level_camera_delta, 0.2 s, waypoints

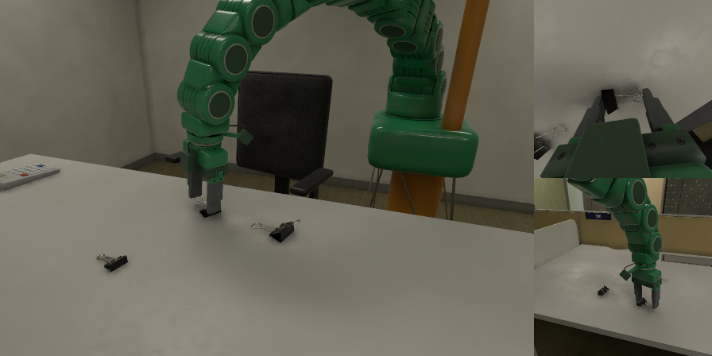R -130 307 653, -9 99 9, -65 -13 75, 63. Camera 1084, 0 37 93, 100 -1 0

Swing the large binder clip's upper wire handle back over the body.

R502496497512500511495
